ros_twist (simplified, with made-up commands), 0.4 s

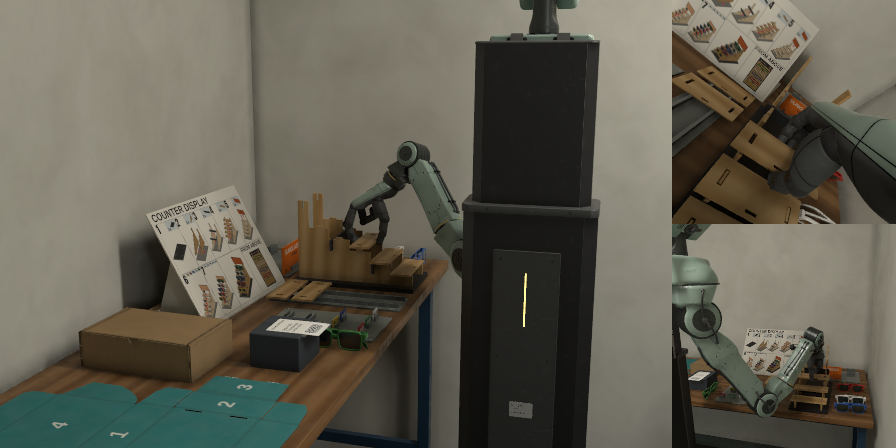R 375 475 118, 0 0 -100, 2 100 0, 48, tips 20 22 149, 31 90 150, 8 90 150, -14 52 67. Base. Camera -1828 -140 656, 93 30 -21, 30 -95 -1

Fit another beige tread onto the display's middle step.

twist: {linear: {x: -0.003, y: 0.007, z: -0.012}, angular: {x: -0.01, y: 0.02, z: -0.02}}
gripper: {position: 0.034}
thumb: {thumb_x: 0.000, thumb_y: 0.000, thumb_z: 0.000}
index: {index_x: 0.000, index_y: 0.000, index_z: 0.000}
middle: {middle_x: 0.000, middle_y: 0.000, middle_z: 0.000}
ring: {ring_x: 0.000, ring_y: 0.000, ring_z: 0.000}
cmd_vel: {linear: {x: 0.000, y: 0.000}, angular: {z: 0.000}}
